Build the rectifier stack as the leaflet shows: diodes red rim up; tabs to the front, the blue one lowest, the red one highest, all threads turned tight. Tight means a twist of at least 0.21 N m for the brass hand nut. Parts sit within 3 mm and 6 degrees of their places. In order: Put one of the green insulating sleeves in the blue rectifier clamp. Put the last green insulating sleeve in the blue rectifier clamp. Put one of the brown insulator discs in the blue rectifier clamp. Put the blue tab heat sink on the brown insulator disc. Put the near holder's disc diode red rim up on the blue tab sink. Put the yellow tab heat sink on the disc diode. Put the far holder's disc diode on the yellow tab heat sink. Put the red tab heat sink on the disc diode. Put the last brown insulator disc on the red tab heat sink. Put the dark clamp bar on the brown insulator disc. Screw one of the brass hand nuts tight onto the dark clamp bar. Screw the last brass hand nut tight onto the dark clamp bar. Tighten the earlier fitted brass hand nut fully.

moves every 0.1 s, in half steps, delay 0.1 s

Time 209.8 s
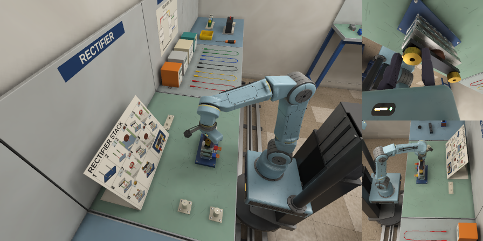C547 R524667373500600500431500573038e604604385

R494500484500396500500
R495500482501396498500
R497500483501396498500
R500500485500398500500
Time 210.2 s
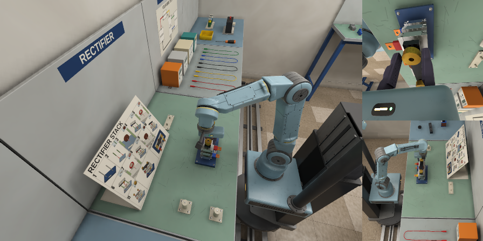C547 R523667370500600500400500503038e602604387

R507500485500398500500
R508500486500396500500
R510500487500396500500
R511500490500398500500e508500506
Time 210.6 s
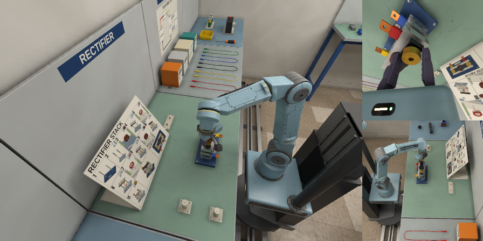C547 R524667367500600500427500432038e602604387

R515500491500400500500
R515500496500408500500
R511500500500442500500
R502500505500480500461
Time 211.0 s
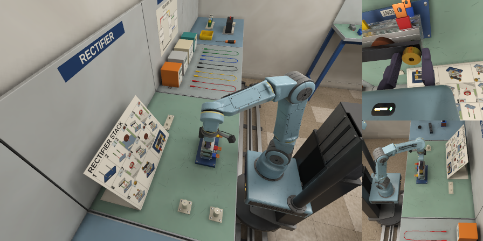C547 R527667365500600500488500401038e605604387

R500500504
hold
hold
hold
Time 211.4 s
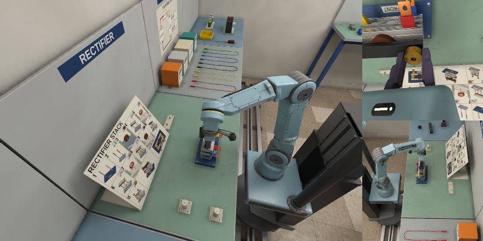C547 R527667366500600500491500400029e605604387

hold
R498500499500508500500
R495500502500542500500
R490500502500578500500
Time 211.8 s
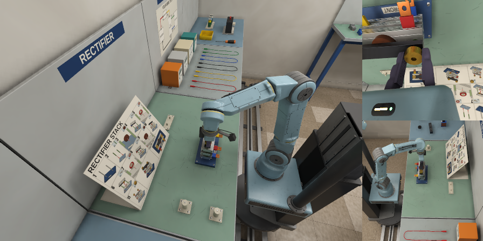C547 R527667366500600500485500401028e605604387

R489500506500596500500
R490500508500600500500
R491500509500602500500
R493500510500602500500
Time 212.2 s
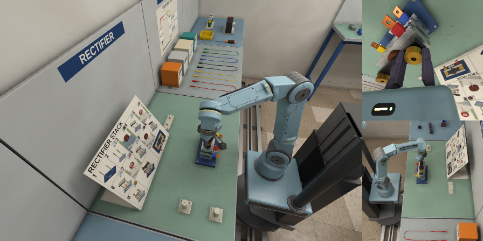C547 R525667368500600500424500435028e603604387

R495500511500604500500
R497500512500604500500
R499500513500602500500
R502500510500590500500
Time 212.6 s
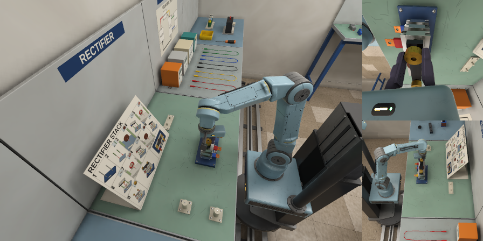C547 R524667370500600500400500507028e603604386

R503500508500578500500
R502500505500562500500
R502500505500546500500
R501500503500526500500
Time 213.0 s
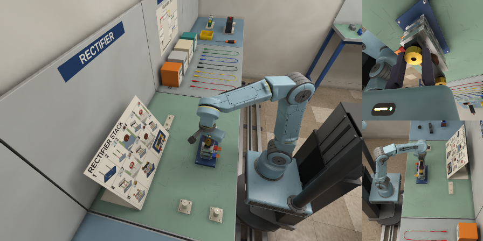C547 R524667372500600500418500557028e604604386

hold
hold
R495500502500502500510
R493500506
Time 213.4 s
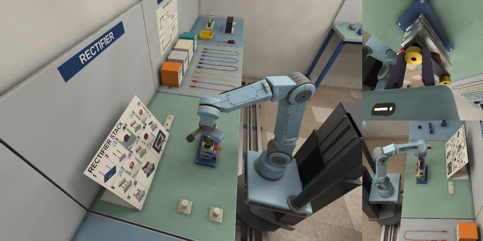C547 R525667372500600500422500562028e604604385

hold
hold
hold
R498500499
hold
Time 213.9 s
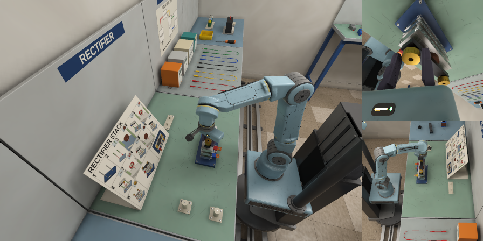C547 R524667373500600500422500563038e603604386

hold
hold
R500486500
R501472503500498500500
R505468518500490500500
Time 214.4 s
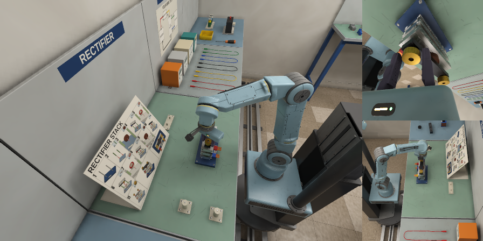C547 R523666373500600500422500563038e603604386

R510472540500480500500
R516484567500468500500
R520494586500458500500
R521502593500454500500
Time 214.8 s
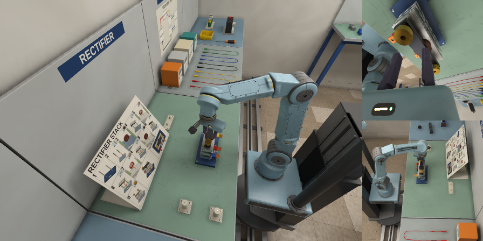C547 R526660381500600500414500551038e607604386

R521504584500458500500
R515516559500470500500
R506524529500484500500
R502528510501494498500
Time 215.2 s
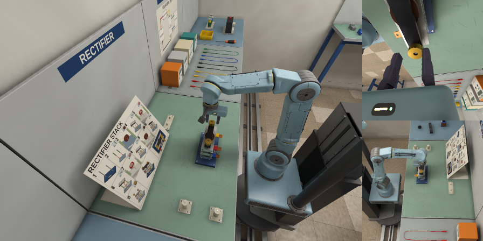C547 R530661398500600499403500524038e610603387

R501526503
R503518499
R505506498500500500461
R504500500
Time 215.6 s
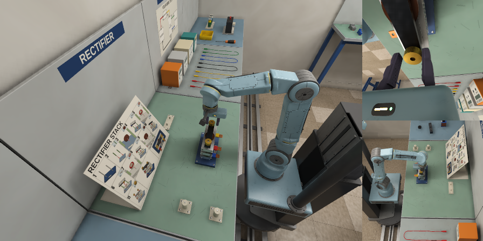C547 R530667400500600500402501521038e610603388

hold
hold
hold
hold
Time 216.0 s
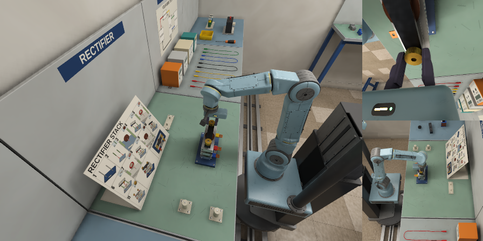C547 R531667400500600500402500521029e610603387

hold
hold
R504498502500518500500
R505498504500532500500
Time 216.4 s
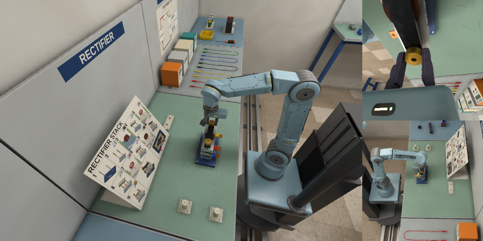C547 R531667400500600500402500522028e610603387

R505498502500524500500
hold
hold
R499498502500504500521
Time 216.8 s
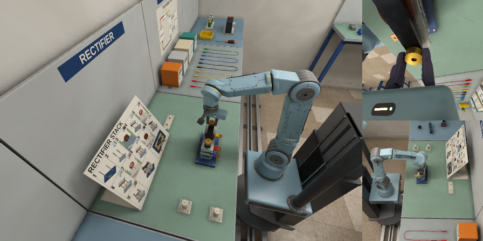C547 R531667400500600500406500534028e611603387

R497498503
R497500503
R497498501
R500488500
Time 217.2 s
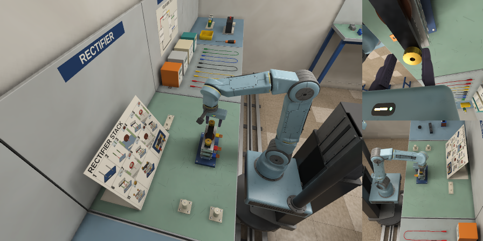C547 R530667400500600500407500536050e610603387

R500474500
R503458499
R507446499
R520440496
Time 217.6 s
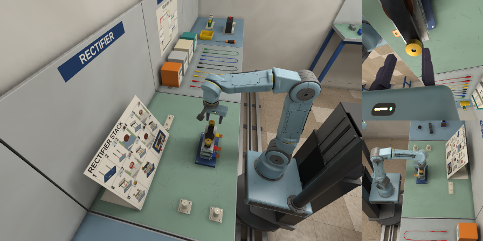C547 R531660400500600500407500536050e611603387

R531436494
R544434491
R551436490
R542450490
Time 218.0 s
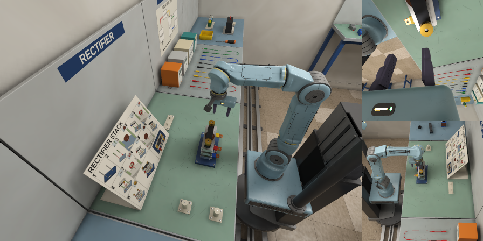C547 R538646399500600500407500536050e617602383

R528466495
R513484499
hold
hold
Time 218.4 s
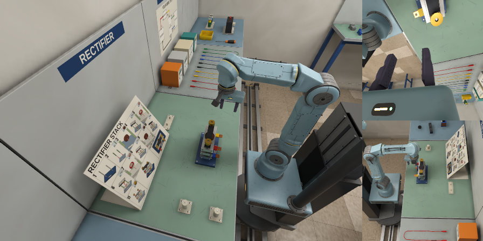C547 R544639398500600500407500536050e622602380

hold
hold
hold
hold
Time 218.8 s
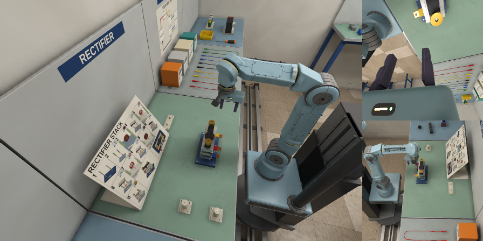C547 R544639398500600500407500536050e622602380

hold
hold
hold
hold
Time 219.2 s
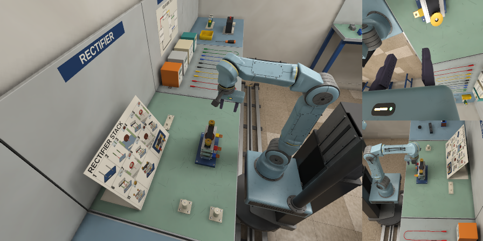C547 R544639398500600500407500536050e622602380

done
